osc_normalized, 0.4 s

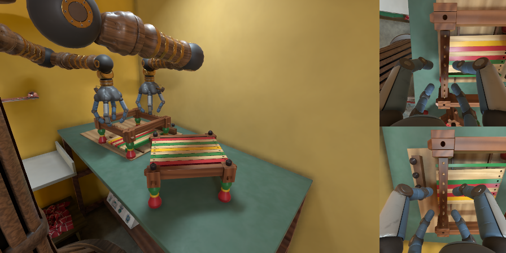R 718 40 178, -1 0 -100, -56 83 0, 73, tips 0 -46 179, 46 0 179, 0 46 179, -47 0 179. L 452 93 180, 0 -1 -100, 83 56 -1, 74, tips 0 46 179, 46 1 178, 0 -47 179, -47 0 179. Base. Camera -201 -662 517, 85 39 -37, 43 -90 3

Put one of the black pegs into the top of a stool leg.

[0.002, 0.000, 0.044, 0.000, 0.000, 0.000, 0.33, 0.000, 0.038, 0.004, -0.031, 0.000, -0.002, 0.000, -0.034, -0.001, 0.040, 0.000, 0.005, 0.046, 0.003, 0.002, 0.000, 0.000, 0.000, 0.32, 0.000, -0.032, 0.000, -0.033, -0.006, 0.000, -0.001, 0.037, 0.000, 0.040, 0.002, 0.000, 0.000, 0.000, 0.000]
